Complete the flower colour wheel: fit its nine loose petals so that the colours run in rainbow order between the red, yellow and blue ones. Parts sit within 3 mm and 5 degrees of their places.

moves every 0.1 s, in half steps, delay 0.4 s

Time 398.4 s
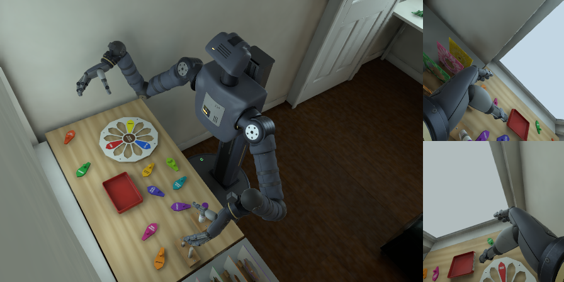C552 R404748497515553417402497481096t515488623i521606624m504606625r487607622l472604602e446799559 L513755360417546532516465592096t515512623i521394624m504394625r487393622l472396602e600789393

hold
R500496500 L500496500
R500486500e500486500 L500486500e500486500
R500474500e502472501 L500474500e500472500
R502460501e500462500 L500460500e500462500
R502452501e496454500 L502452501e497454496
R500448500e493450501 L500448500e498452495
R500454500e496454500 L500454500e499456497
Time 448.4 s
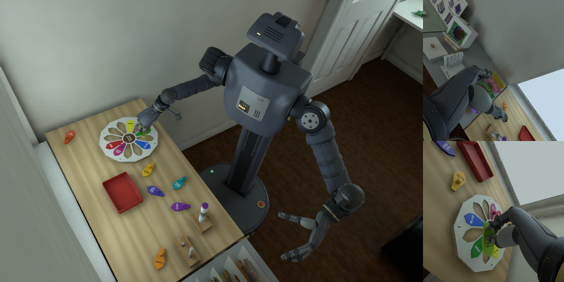C552 R451807503477595522429499429006t515535625i524557626m506557626r490541563l479540557e538769562 L579718337412546511494465593096t515512623i521394624m504394625r487393622l472396602e656752390

R482530515502510501500
R494526506
R499518502
R500510500
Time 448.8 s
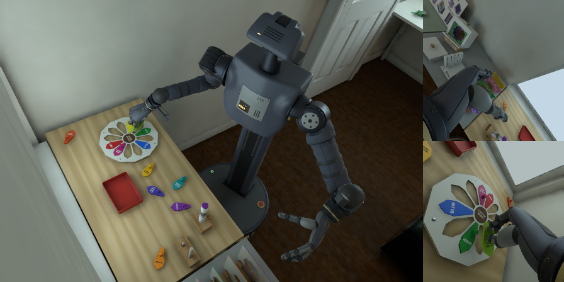C552 R442811512482594528417501444006t515535625i524557626m506557626r490541563l479540557e534771561 L579718337412546511494465593096t515512623i521394624m504394625r487393622l472396602e656752390

R500504500
hold
hold
hold
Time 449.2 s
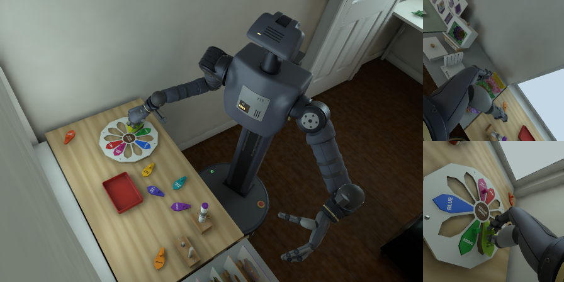C552 R441816513483594529415501447006t515535625i524557626m506557626r490541563l479540557e534772559 L579718337412546511494465593096t515512623i521394624m504394625r487393622l472396602e656752390

R501502503497502498500
R502506505494504494500
R500510504494502494500
R499514502
R499512497498502499500
R498506495498502499500
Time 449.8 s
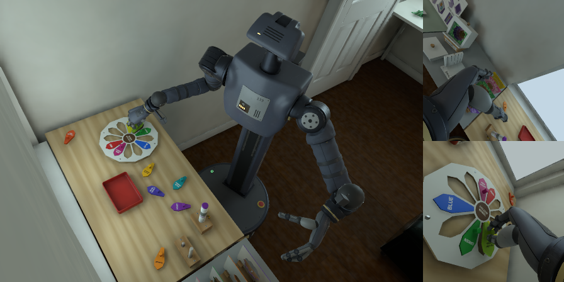C552 R441817513483595528415501447006t515535625i524557626m506557626r490541563l479540557e534772559 L579718337412546511494465593096t515512623i521394624m504394625r487393622l472396602e656752390

R499504497492500502500
R502506501488500505500
R503508504487500507500e516488513
R503506504490500506500e508486518
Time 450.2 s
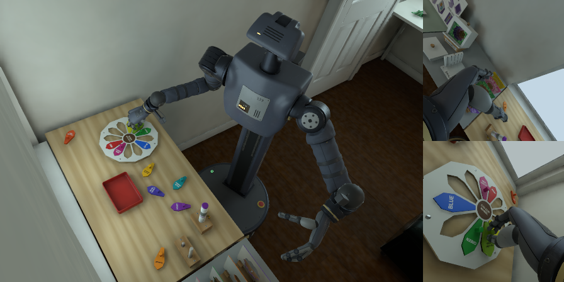C552 R441819514486596525414502448006t515535625i524557626m506557626r490541563l479540557e534772559 L579718337412546511494465593096t515512623i521394624m504394625r487393622l472396602e656752390

R499502502494500503500
hold
hold
hold
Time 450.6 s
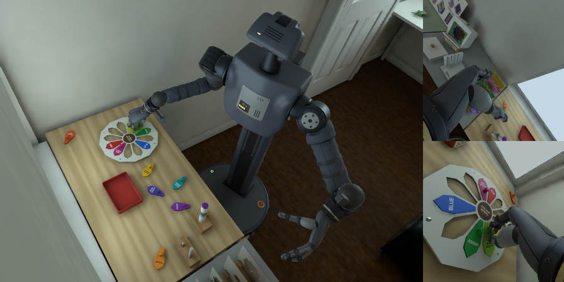C552 R441820513484597519414496449006t515535625i524557626m506556625r490541563l479540557e537771560 L579718337412546511494465593096t515512623i521394624m504394625r487393622l472396602e656752390

Rt501503499i500498499m500499500
Rt500499500i500499500m500499500
Rt500499500i500502500m500502500
Rt500498500i500503500m500503500
Rt500497500i500505500m500505500
Rt501493500i499509500m500508500r500500501l500500501
Rt501495500m500506500r500500502l500500502
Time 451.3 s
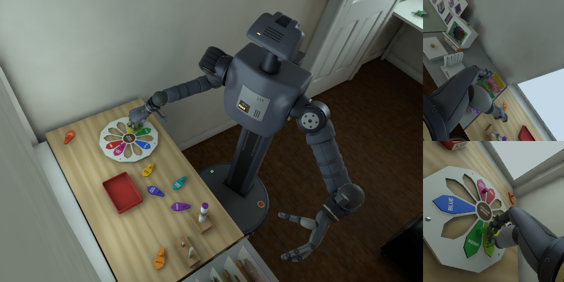C552 R441821514482597516414493449008t514534625i524557626m506556626r490541563l479540557e537770562 L579718337412546511494465593096t515512623i521394624m504394625r487393622l472396602e656752390

Rt501497499i500504499
Rr500500502
Rl500500501
hold
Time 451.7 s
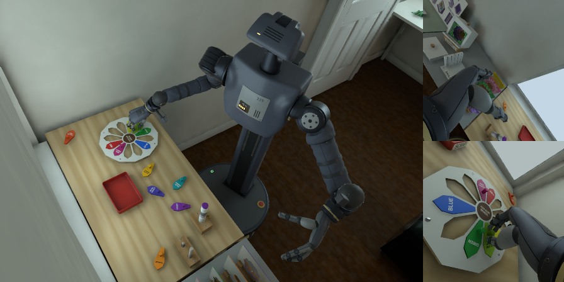C552 R441821513482597516414493449019t514529625i524563626m506563625r490541563l479540557e537770562 L579718337412546511494465593096t515512623i521394624m504394625r487393622l472396602e656752390

hold
R502498501
R502492501
R500482500
R500472500
R503466495500496500500
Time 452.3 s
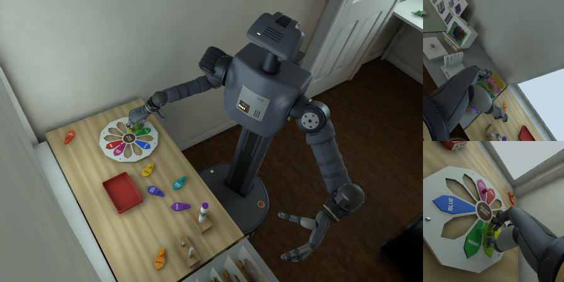C552 R441821514482597516414493449022t515528624i524566625m506565626r490541566l478539559e537770562 L579718337412546511494465593096t515512623i521394624m504394625r487393622l472396602e656752390

R506462485500492500500
R512464470502484501500m500501500
R520470456502476501500
R525478443502470501500t500499500i500501500
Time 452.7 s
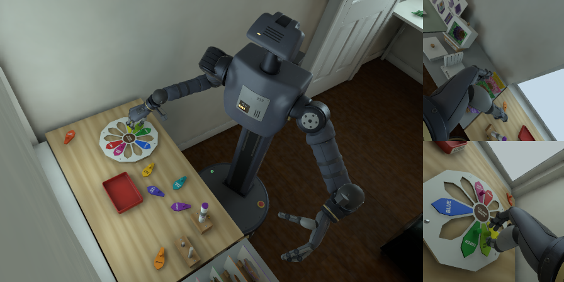C552 R441816513482597516414493449022t515528624i524566625m506565626r490541566l478539559e537769563 L579718337412546511494465593096t515512623i521394624m504394625r487393622l472396602e656752390

R530486434502466501500
R533494429502462501500i500501500m500501500
R533498429501462503500
R531500428499462502500i500501500
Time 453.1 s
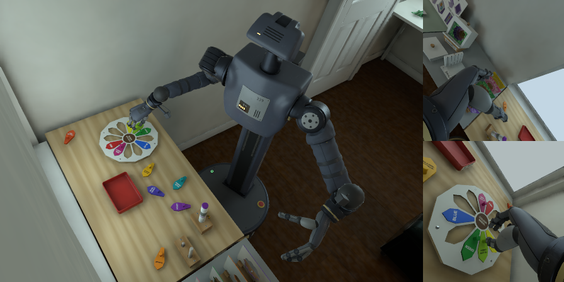C552 R444809506479597514423493437023t515528624i524566625m506566626r490541566l478539559e534767566 L579718337412546511494465593096t515512623i521394624m504394625r487393622l472396602e656752390

R531504428499462502500
R530508430501462503500
R532510431501462503500
R533512429499460502500t500499500
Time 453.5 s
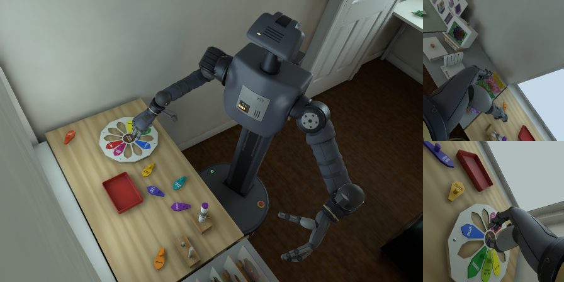C552 R451808491474596509443493418025t515527624i524567625m506567626r490541566l478539559e527765568 L579718337412546511494465593096t515512623i521394624m504394625r487393622l472396602e656752390

R532516431499462502500
R528518433499464502500
R524520440499468502500
R519516453499474502500
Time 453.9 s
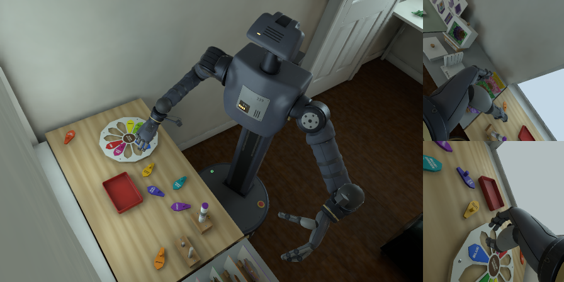C552 R458809475471596502468493405025t515527624i524567625m506567626r490541566l478539559e517765567 L579718337412546511494465593096t515512623i521394624m504394625r487393622l472396602e656752390

R514512471500484500500
R509506484500492500500
R504504493498496499500
hold
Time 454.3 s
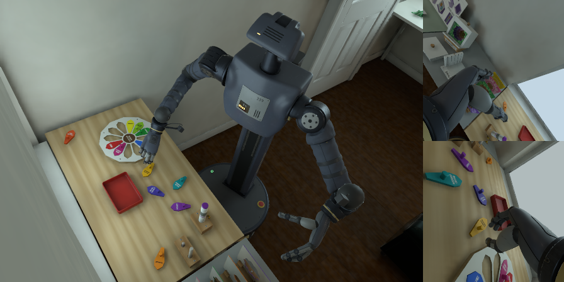C552 R463814461470595495493492401026t515526624i524567625m506567626r490541566l478539559e505766563 L579718337412546511494465593096t515512623i521394624m504394625r487393622l472396602e656752390

hold
hold
R499508502
R501520503
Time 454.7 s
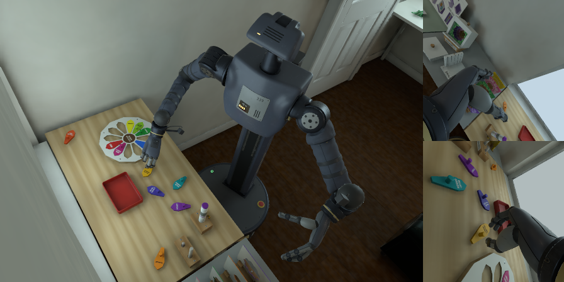C552 R465815458470595493499492400026t515526624i524567625m506567626r490541566l478539559e501767561 L579718337412546511494465593096t515512623i521394624m504394625r487393622l472396602e656752390

R501528503
R499532502
R499526502
R500518500
R500508500
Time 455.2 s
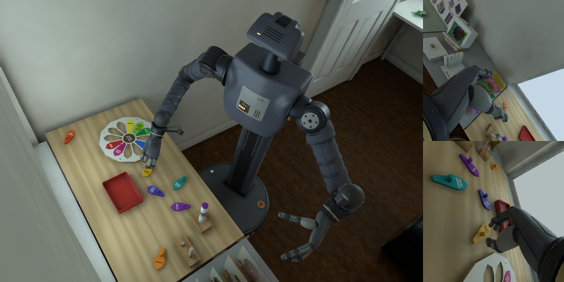C552 R465818458470595493499492400026t515526624i524567625m506567626r490541566l478539559e502767561 L579718337412546511494465593096t515512623i521394624m504394625r487393622l472396602e656752390

R500502500
hold
Rt500505500i500495500m500494500
hold
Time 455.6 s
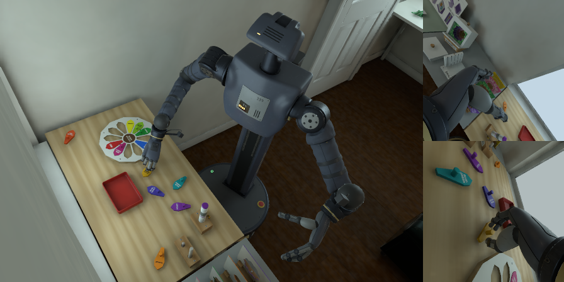C552 R465822458470595493499492400026t515526624i524567625m506567626r490541566l478539559e503767560 L579718337412546511494465593096t515512623i521394624m504394625r487393622l472396602e656752390

Ri500495500m500494500
Rt500504500i500495500m500494499
Rt500504500i500495500m500494500
Rt500504500i500495500m500495500
Rt500504500i500495500m500495500
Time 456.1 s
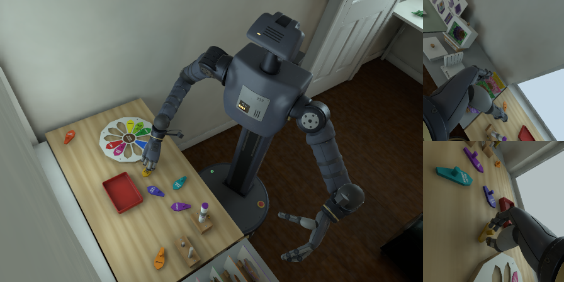C552 R465823458470595492499492400019t515529624i524564625m506563626r490541566l478539559e503767560 L579718337412546511494465593096t515512623i521394624m504394625r487393622l472396602e656752390

Rt500499500i500494500m500494500
Rt500503499i499499499m500499499
Rr500500498l501500499
Rl501500498
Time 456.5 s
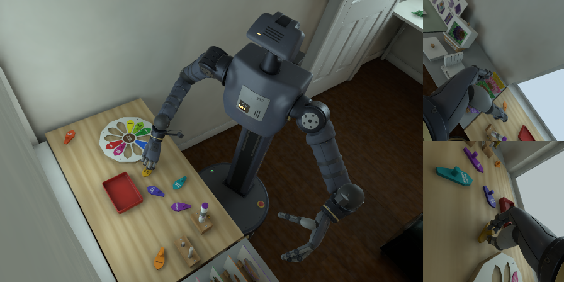C552 R465823458470595492499492400009t515534624i524558626m506556626r490541566l478539559e503767560 L579718337412546511494465593096t515512623i521394624m504394625r487393622l472396602e656752390

Rr500500497
hold
hold
R500494500
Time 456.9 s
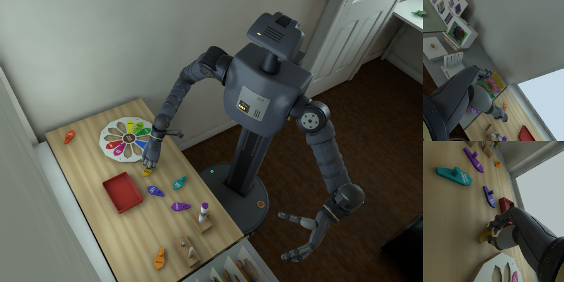C552 R465823458470595493499492400007t515533624i524557625m506554625r490541565l478539559e503767560 L579718337412546511494465593096t515512623i521394624m504394625r487393622l472396602e656752390

R500488500502502501500
R499478502
R499468502500502500500
R495464509500508500500e511500504
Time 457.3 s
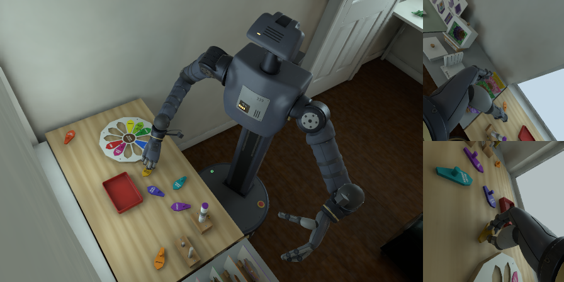C552 R465823458470595493499492400007t515534624i524558625m506555625r490541563l479539557e503767560 L579718337412546511494465593096t515512623i521394624m504394625r487393622l472396602e656752390

R490466515500516500500
R484470521497524501500
R479476525497532501500
R475482532499538502500
